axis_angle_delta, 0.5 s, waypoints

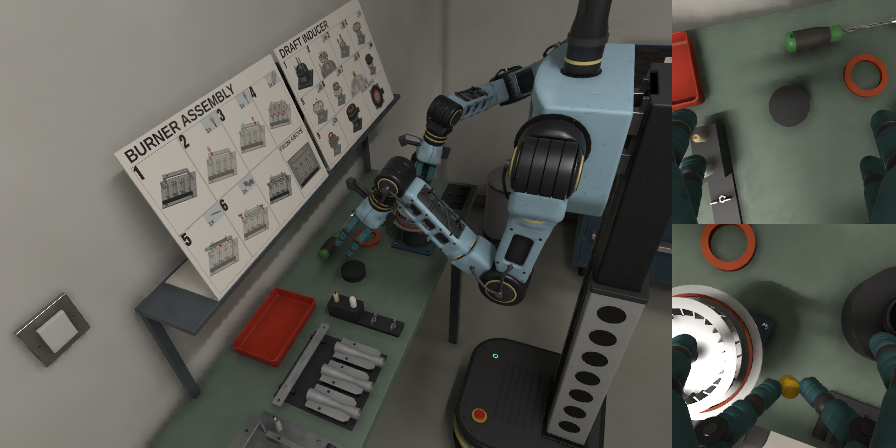R 413 -109 145, 32 12 -94, 36 -93 0, 112, tips 18 -66 131, 19 65 131, -19 19 133, -19 -9 131. L 448 190 185, 49 -12 -87, -24 -97 1, 112, tips 19 66 131, 19 -66 131, -19 -66 131, -19 65 131. Base. Camera 44 921 876, 43 -66 -62, -88 -45 -13

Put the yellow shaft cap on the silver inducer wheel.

right position: -1.3 8.7 1.6; rotation: 0.02 0.01 1.00 11.6; index: 0.0 0.0 0.0; middle: 0.0 -0.5 -0.1; ring: 0.0 0.4 -0.1
left position: 0.0 0.0 0.0; index: 0.0 0.0 0.0; middle: 0.0 0.0 0.0; ring: 0.0 0.0 0.0
base: 0.0 0.0 0.0
